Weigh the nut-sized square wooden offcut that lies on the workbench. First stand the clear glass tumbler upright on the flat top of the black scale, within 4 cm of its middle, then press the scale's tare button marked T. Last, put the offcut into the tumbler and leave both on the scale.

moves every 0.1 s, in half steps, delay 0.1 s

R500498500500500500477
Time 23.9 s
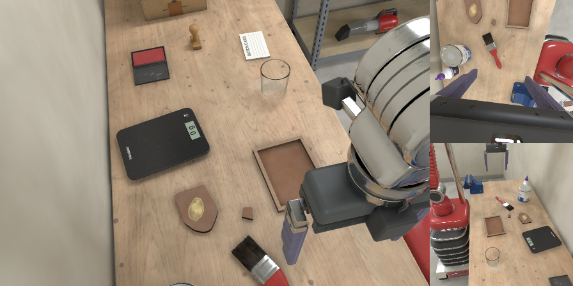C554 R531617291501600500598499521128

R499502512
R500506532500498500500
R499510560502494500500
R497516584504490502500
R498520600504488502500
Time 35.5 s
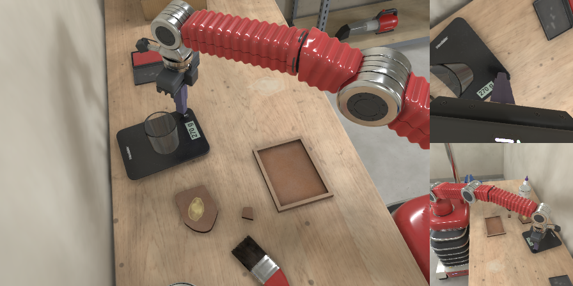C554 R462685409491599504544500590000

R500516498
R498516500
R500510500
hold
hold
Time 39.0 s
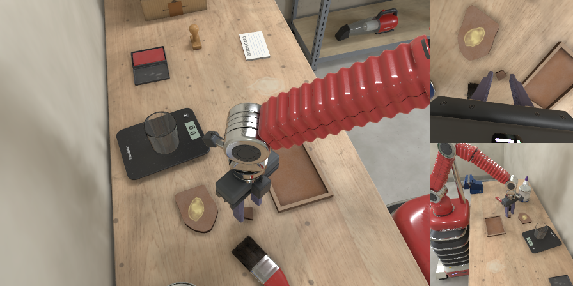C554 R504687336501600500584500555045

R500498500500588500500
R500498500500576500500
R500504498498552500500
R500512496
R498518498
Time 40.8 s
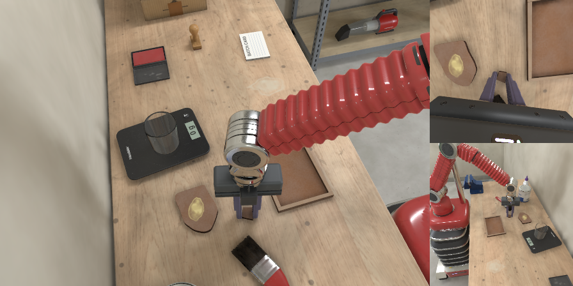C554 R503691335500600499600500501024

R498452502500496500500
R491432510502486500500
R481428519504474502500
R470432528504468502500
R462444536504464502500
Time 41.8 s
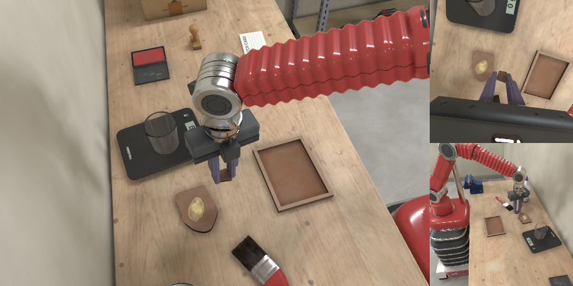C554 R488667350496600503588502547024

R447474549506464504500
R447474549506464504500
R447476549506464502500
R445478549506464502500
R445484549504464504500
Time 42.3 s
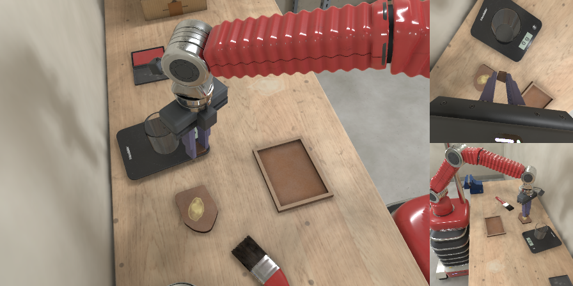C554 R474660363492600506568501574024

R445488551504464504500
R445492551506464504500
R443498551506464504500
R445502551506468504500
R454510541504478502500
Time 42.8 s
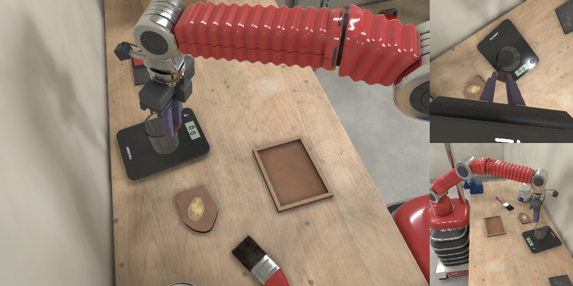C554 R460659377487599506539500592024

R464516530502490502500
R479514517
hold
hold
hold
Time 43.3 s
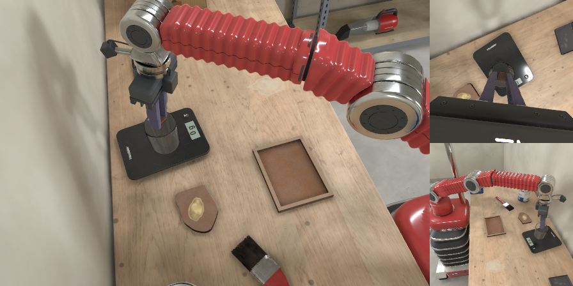C554 R453662382486599506533499595024

R498512502
R496528502500498498500
R496540502498498496500
R496544500498500496500
R496544502498500496500
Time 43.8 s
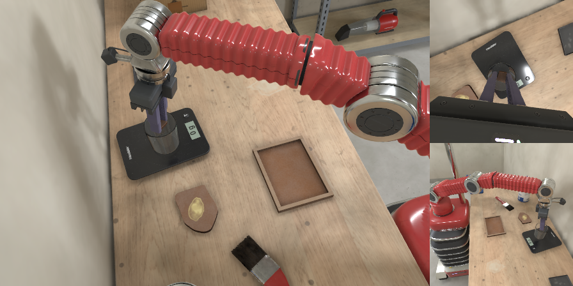C554 R453668383488599505532499595024

R496542500498500496500
R498540502498500496500
R498534500498500496500
R498530500
R498522500
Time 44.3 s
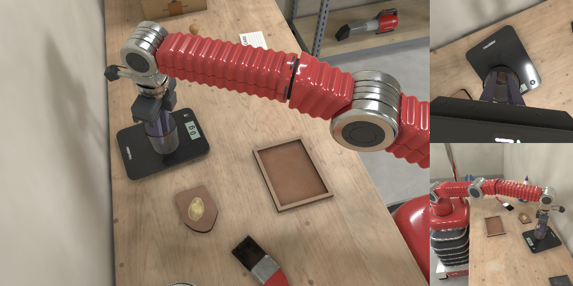C554 R452678383491600503532500595024

R498510500
hold
hold
hold
R500496500500500500503
hold
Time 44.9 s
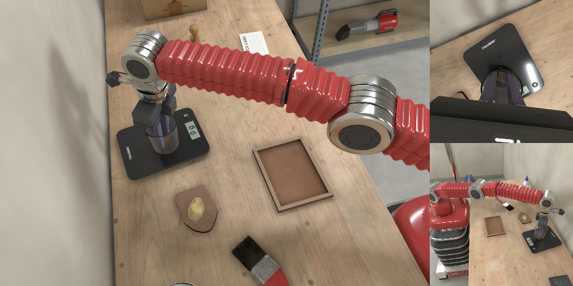C554 R452682383492600503532500595024

R502490498
R502474498
R504450498500500504500
R506428498502500506500
R508412498502500508500
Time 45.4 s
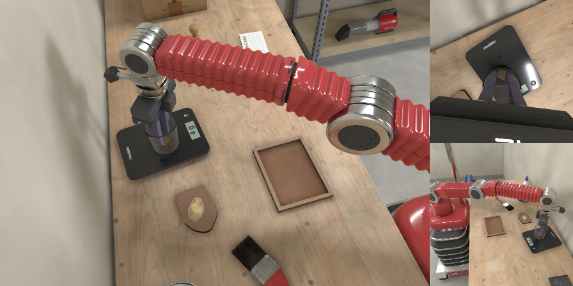C554 R452675383490599503532500595027

R508420496
R508420496500500502540
R514418493500500502540
R529408490500500500540
R533410490500500500540
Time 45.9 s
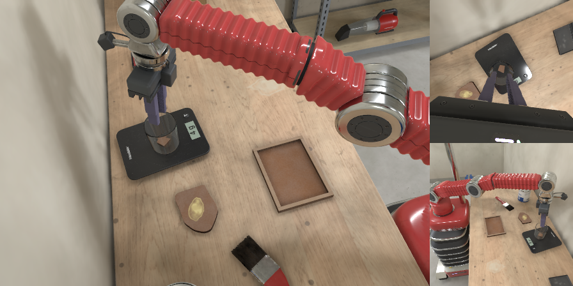C554 R455653382486599504532501595027

R527434491500500500540
R518460493500500498540
R508482496500500498540
R500500498500500500536
R500500500500500500500
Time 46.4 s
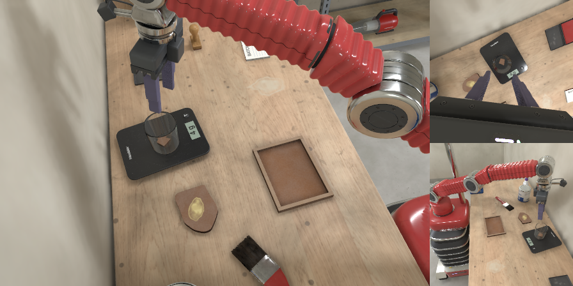C554 R460640380486599504532500595063

hold
hold
hold
hold
hold
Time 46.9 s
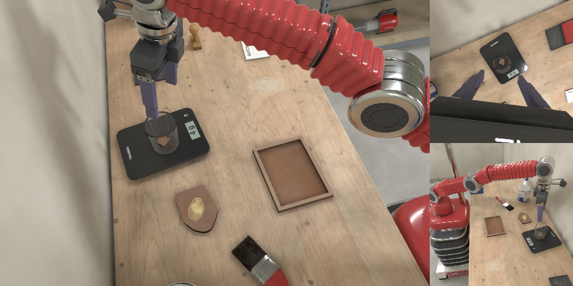C554 R460641380486599504532500595090

hold
hold
hold
hold
hold
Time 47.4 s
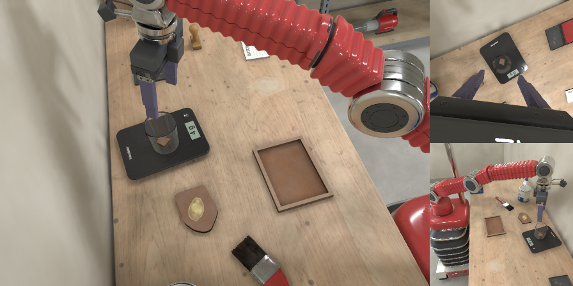C554 R460641380486599504532500595090

done
